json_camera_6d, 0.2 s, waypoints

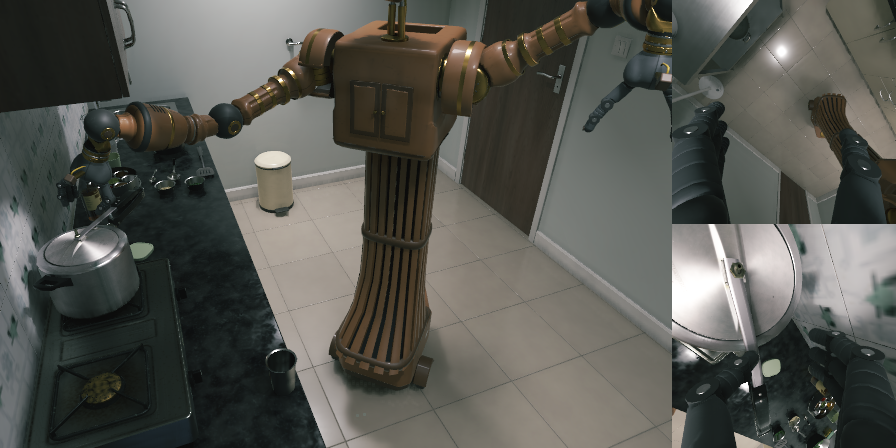R -645 -54 1239, -43 75 50, -90 -43 -12, 58, tips 0 -38 145, 23 36 147, 0 37 146, -23 37 147. L 568 -179 920, 1 84 55, -91 -21 34, 126, tips 0 76 145, 23 -74 147, 0 -74 147, -23 -74 147. Camera 983, -1 -84 -55
{"right": {"position": [-0.645, -0.054, 1.239], "rotation": [-0.123, 0.500, -0.857, -0.896, -0.428, -0.121], "gripper": 0.058, "thumb": [0.000, -0.038, 0.145], "index": [0.023, 0.036, 0.147], "middle": [0.000, 0.037, 0.146], "ring": [-0.023, 0.037, 0.147]}, "left": {"position": [0.568, -0.179, 0.920], "rotation": [-0.405, 0.502, -0.764, -0.914, -0.215, 0.344], "gripper": 0.126, "thumb": [0.000, 0.076, 0.145], "index": [0.023, -0.074, 0.147], "middle": [0.000, -0.074, 0.147], "ring": [-0.023, -0.074, 0.147]}}

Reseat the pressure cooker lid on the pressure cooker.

{"right": {"position": [-0.652, -0.039, 1.228], "rotation": [-0.115, 0.494, -0.862, -0.880, -0.453, -0.141], "gripper": 0.058, "thumb": [0.000, -0.039, 0.145], "index": [0.023, 0.036, 0.147], "middle": [0.000, 0.037, 0.146], "ring": [-0.023, 0.037, 0.147]}, "left": {"position": [0.568, -0.180, 0.920], "rotation": [-0.405, 0.502, -0.764, -0.914, -0.215, 0.343], "gripper": 0.126, "thumb": [0.000, 0.076, 0.145], "index": [0.023, -0.074, 0.147], "middle": [0.000, -0.074, 0.147], "ring": [-0.023, -0.074, 0.147]}}
